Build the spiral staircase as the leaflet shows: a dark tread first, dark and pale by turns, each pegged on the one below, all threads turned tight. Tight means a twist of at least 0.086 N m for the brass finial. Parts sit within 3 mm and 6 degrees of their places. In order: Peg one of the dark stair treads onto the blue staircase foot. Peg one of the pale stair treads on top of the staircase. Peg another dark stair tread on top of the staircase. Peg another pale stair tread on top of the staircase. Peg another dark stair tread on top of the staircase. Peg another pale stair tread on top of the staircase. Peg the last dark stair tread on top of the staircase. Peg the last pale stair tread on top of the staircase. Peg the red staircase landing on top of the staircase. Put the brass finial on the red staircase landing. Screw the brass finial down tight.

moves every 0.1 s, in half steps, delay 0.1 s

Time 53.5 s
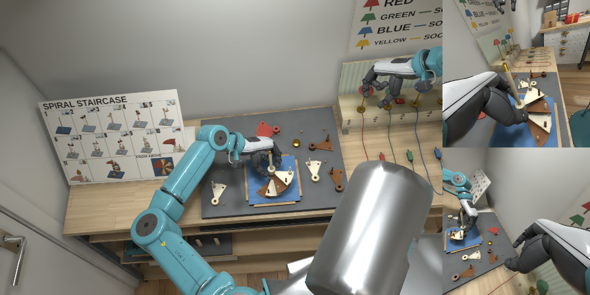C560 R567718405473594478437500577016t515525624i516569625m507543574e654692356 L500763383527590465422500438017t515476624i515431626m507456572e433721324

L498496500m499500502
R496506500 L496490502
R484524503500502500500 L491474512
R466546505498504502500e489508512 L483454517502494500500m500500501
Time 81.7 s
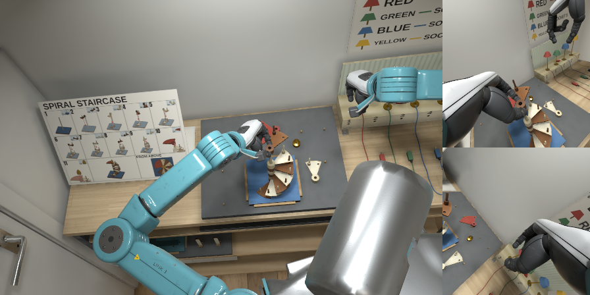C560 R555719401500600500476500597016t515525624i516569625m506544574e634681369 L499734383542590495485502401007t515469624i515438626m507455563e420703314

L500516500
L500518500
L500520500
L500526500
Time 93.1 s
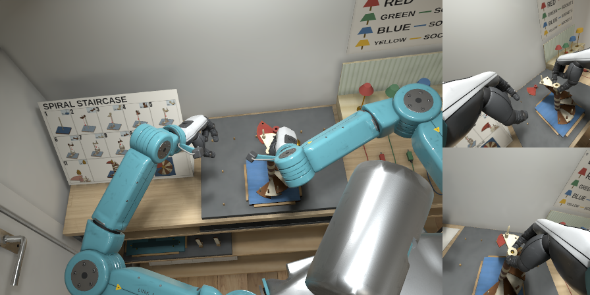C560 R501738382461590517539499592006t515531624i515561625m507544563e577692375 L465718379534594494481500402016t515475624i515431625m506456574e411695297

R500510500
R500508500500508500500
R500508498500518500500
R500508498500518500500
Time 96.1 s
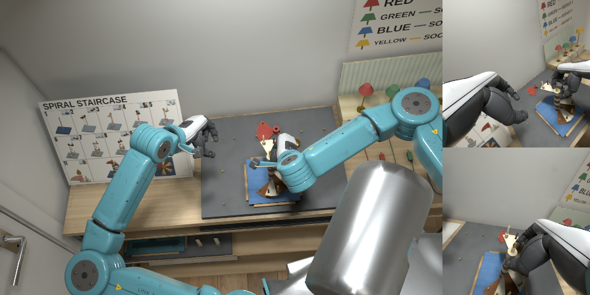C560 R501745382460590516536499593015t515526624i515568625m507544564e578695376 L465718379534594494481500402016t515475624i515431625m506456574e411695297

R524464497498498500500m500500503
R541464520498488500500m500499504
R550476552498478500500e595478516
R541502574498466500500
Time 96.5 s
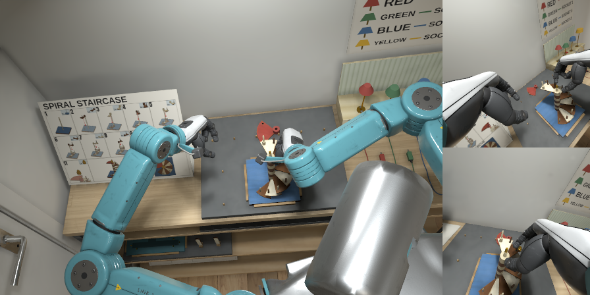C560 R507739385459590513530500595016t515525624i515569625m507543570e590691378 L465718379534594494481500402016t515475624i515431625m506456574e411695297

R525526581500456498500m500500502
R509542580500448498500
R499548576500446500500m500501501
R491550572500446500500m499501501e530522499
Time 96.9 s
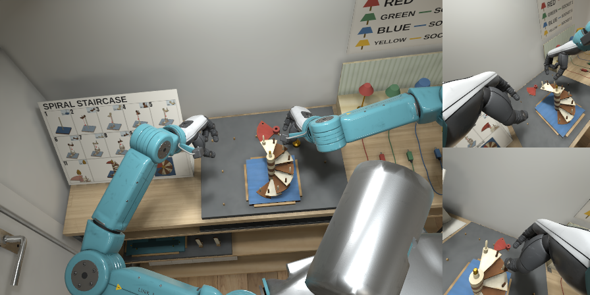C560 R512744401459591498497501600015t515525624i515569625m507542573e606696379 L465718379534594494481500402016t515475624i515431625m506456574e411695297

R489550569500444500500e510518500
R485548565500446502500m500501501e494520500
R485550561500448502500m500501501e474518501
R484550555502452500500e460526500
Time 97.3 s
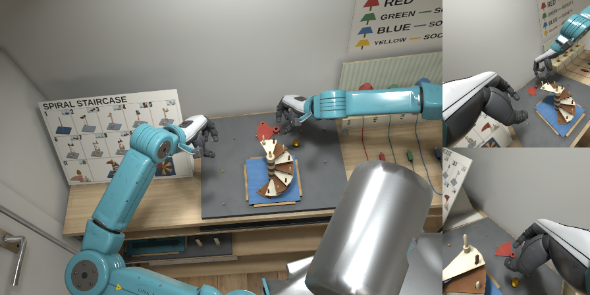C560 R510755415463591482458501591016t515525624i515569625m506543574e605699379 L465718379533594494481500402016t515475624i515431625m506456574e411695297

R484548555502458500500e448548496
R486550545502464502500e442562492
R491548530502472502500e446556490
R495538518502482500500e458538490
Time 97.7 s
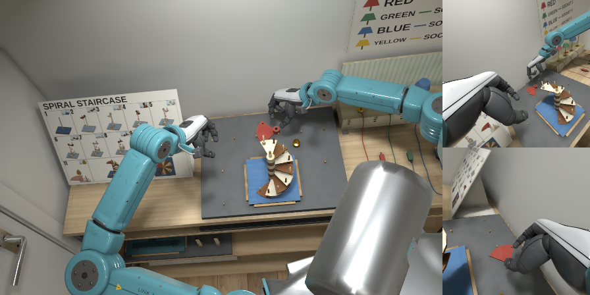C560 R507765425470591472434501575016t515525624i515569625m506543574e594710377 L465718379533594494481500402016t515475624i515431625m506456574e411695297

R498522508502490500500e476518495
Re494506498
hold
hold
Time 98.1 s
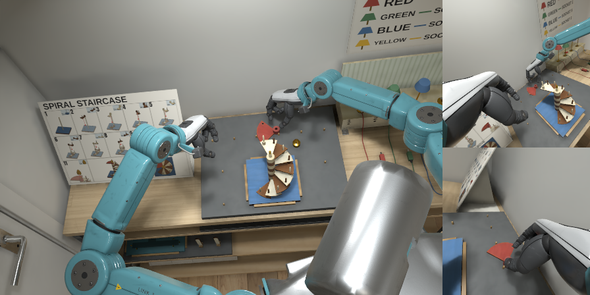C560 R507769426471591471429500570016t515525624i515569625m506543574e591713376 L465718379533594494481500402016t515475624i515431625m506456574e411695297

R500514500
R500528500
R500538498
R500538500
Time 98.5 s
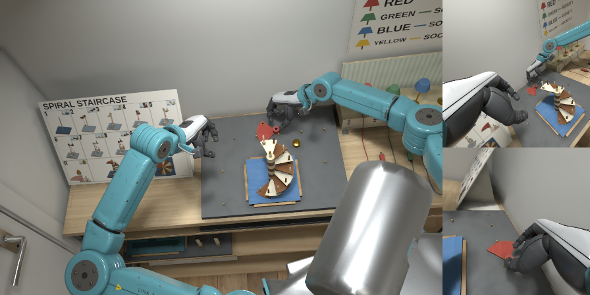C560 R507773426471591471429500570016t515525624i515569625m506543574e589716376 L465718379534594494481500402016t515475624i515431625m506456574e411695297

R500534500
R500526500
R500514500
hold
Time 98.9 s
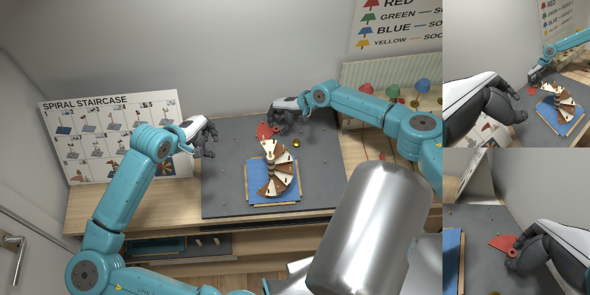C560 R507779426471591471429500570016t515525624i515569625m506543574e587719374 L465718379534594494481500402016t515475624i515431625m506456574e411695297

hold
Rt500502500i500497500
Rt500504500i501495500
hold
Rt499503500i500495500
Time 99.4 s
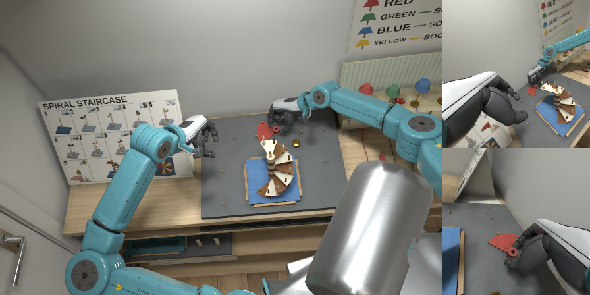C560 R507780426471591471429500570012t515527624i516565625m506544574e587719374 L465718379534594494481500402016t515475624i515431625m506456574e411695297

Rt500498500i500495500
Ri500495500
Rt500502500i500497499
Rt500508498i501493497m500500498
Rt501514497i502488496m500500497
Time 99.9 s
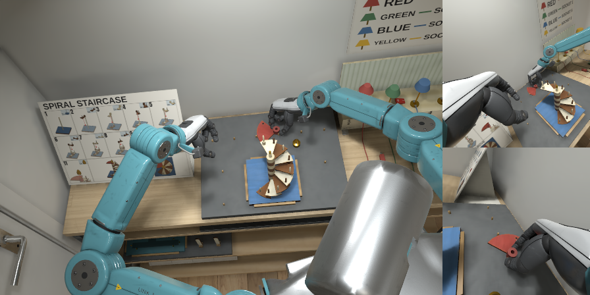C560 R507780426471591471429500571011t515527624i515562626m506544574e587719374 L465719379534594494481500402016t515475624i515431625m506456574e411695297

Rt501515496i502486495m500500497
Ri502486495m500500497
Ri502485495m500500497
R500498500m500500497
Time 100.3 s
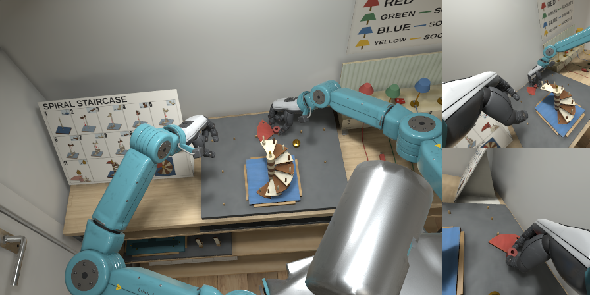C560 R507780426471591471429500570007t515530624i516561625m506544571e587719374 L465718379534594494481500402016t515475624i515431625m506456574e411695297

R500478500t502513496m500500497
R500454498500502500500m500500497
R500424492500506500500e539446518
R499406480500512500500m500500497
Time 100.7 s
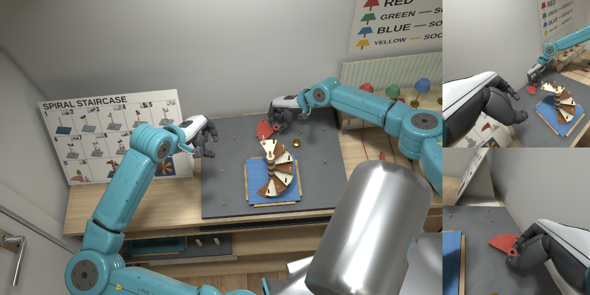C560 R507773426471591472430500571007t515530624i516560625m506544567e592713377 L465718379534594494481500402016t515475624i515431625m506456574e411695297

R497398466500520500500
R496402456498526500500
R496406448498530500500m500501498
R494412444498532500500
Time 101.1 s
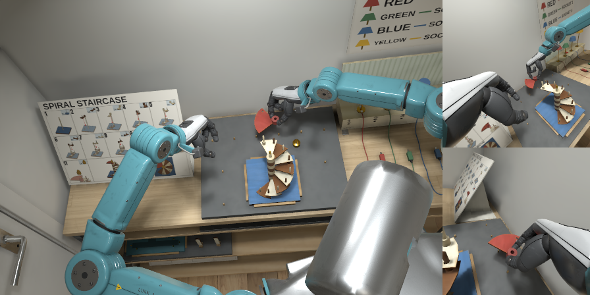C560 R506752419467592477442500582007t516530624i516560625m506544565e602694379 L465718379534594494481500402016t515475624i515431625m506456574e411695297

R493416438498532500500e512418492
R491420432498532500500
R491430424498532500500
R488444414498532500500
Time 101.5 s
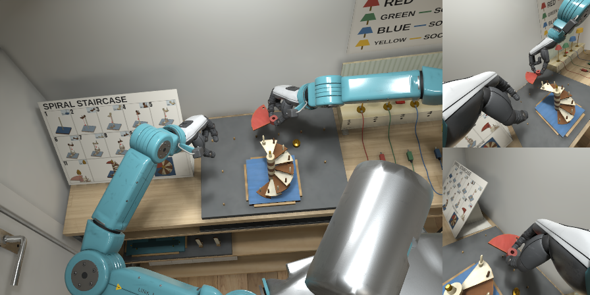C560 R504734405462591485463499593007t516530624i516560625m506545563e603679377 L465718379534594494481500402016t515475624i515431625m506456574e411695297

R486468407498528500500
R486492405498522500500e464472492
R489512426498514500500e462484494
R494522456500510500500e474500499
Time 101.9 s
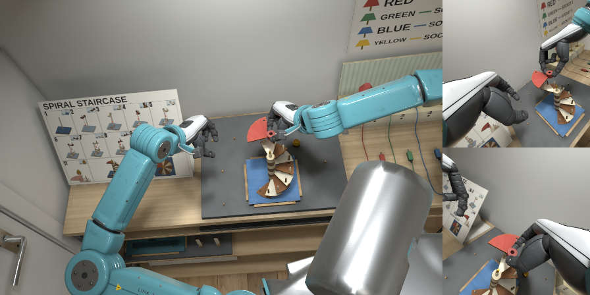C560 R502729386460591492481500598007t516530624i516560625m506545563e597673375 L465718379534594494481500402016t515475624i515431625m506456574e411695297

R497518482
R500508496498500498500
hold
hold
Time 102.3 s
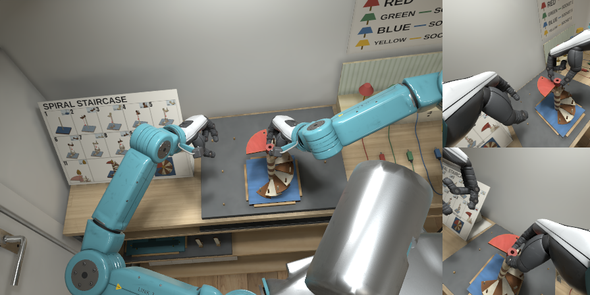C560 R501732383460591493484500599007t516530624i516560625m506545563e595674375 L465718379534594494481500402016t515475624i515431625m506456574e411695297

R498506502496494502500
R496512504494490504500
R498510504496492504500
R500504502498496502500
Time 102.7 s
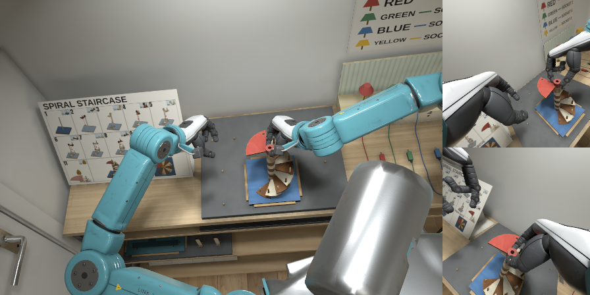C560 R501733383459590489479502598007t516530624i516560625m506545563e597676376 L465718379534594494481500402016t515475624i515431625m506456574e411695297

hold
hold
hold
R500502500500504500500
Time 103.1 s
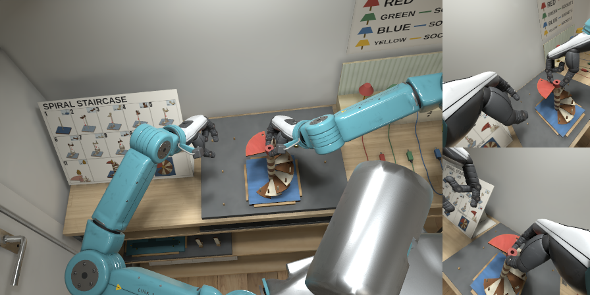C560 R501733383458590488478503598007t516530624i516560625m506545563e597676376 L465718379534594494481500402016t515475624i515431625m506456574e411695297

R502504500500506500500
R500508500502504500500
R500510500500504500500
R500510498500512500500
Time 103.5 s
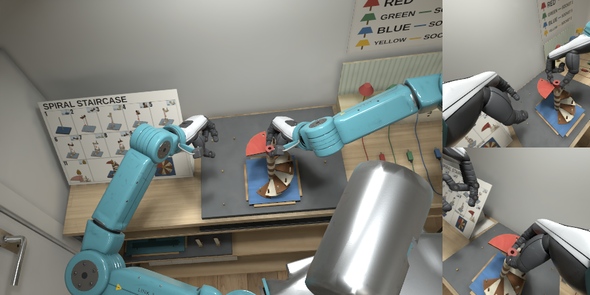C560 R501735383458590490482503598007t516530624i516560625m506545563e596677376 L465718379534594494481500402016t515475624i515431625m506456574e411695297

R500508498500520500500
R500508498500516500500
R500510500500506500500
R500512500500496500500
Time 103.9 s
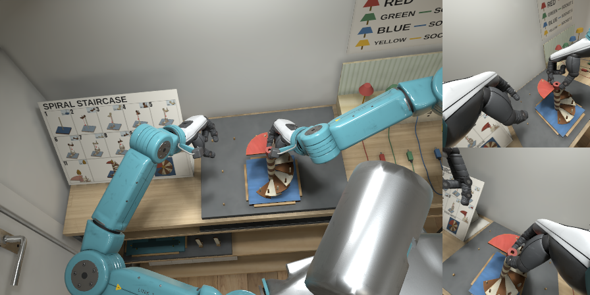C560 R501737383457590494492503600007t516530624i516560625m506545563e593678376 L465718379534594494481500402016t515475624i515431625m506456574e411695297

R500512500500488500500
R500510500500486500500e512502501
R500510500500486500500e512502501
R500510502500488500500e510504502
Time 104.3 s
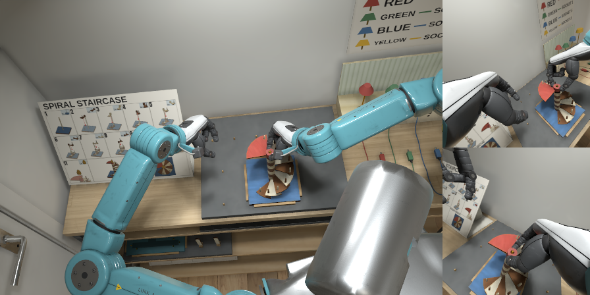C560 R501739383458590490482502598007t516530624i516560625m506545563e595679377 L465718379534594494481500402016t515475624i515431625m506456574e411695297

R500512502500492500500
R500510500
R500506498
hold
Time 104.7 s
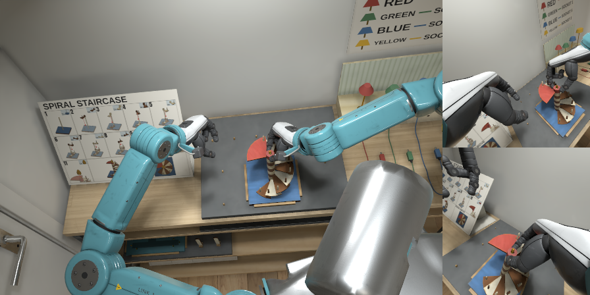C560 R501741383458590489479502598007t516530624i516560625m506545563e596680377 L465718379534594494481500402016t515475624i515431625m506456574e411695297

R500502500
hold
Lt500501500
Lt500506501i500493502m499500507
Lt500518502i500481502m499495524
Lt500528500i506470500m499472545
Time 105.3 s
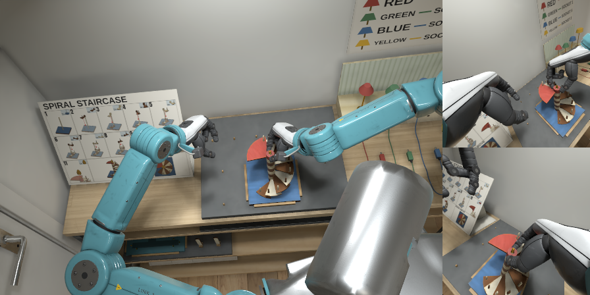C560 R501741383458590489479502598007t516530624i516560625m506545563e596680377 L465718379534594494481500402021t515478625i515427626m506457578e411695297

Lt500530498i507473498m498448544
Lt500522497i506484498m498446527
Li504492498m503461508
Lm503481500
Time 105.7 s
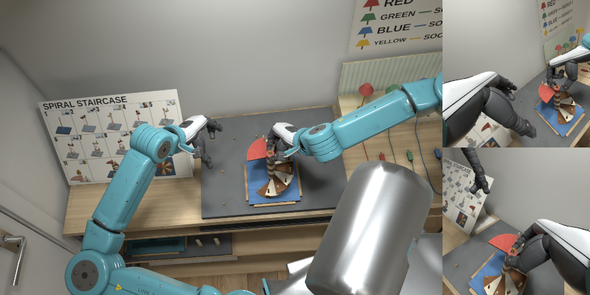C560 R501741383458590489479502598007t516530624i516560625m506545563e596680377 L465718379534594494481500402088t515508624i522398625m504413626e411695297

hold
Rt500509498i501491497 Lt500497501i501504500m501504499
R500500500t500502500i500498500 Lt500491501i501509500m500511499
Rt500499500i500501500 Lt500485501i500511500
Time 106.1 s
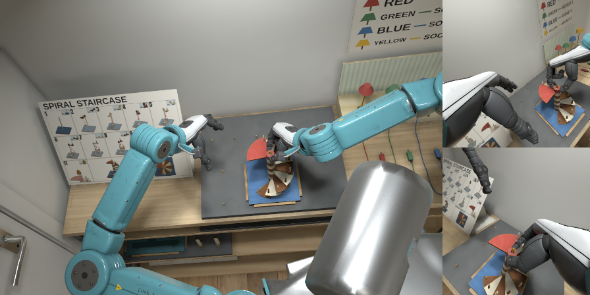C560 R501741383458590489479502598008t516530624i516560625m506545563e596680377 L465718379534594494481500402096t515510624i524399626m507397625e411695297

Rt500499500i500501500 Li500507499m500512500
Rt500498500i500502500 Lt500490499i500508499m500512500
Rt500498500i500502500 Lt500489500i500511500m500512500
Rt500496500i500504500 Lt500486500i500512500m500512500
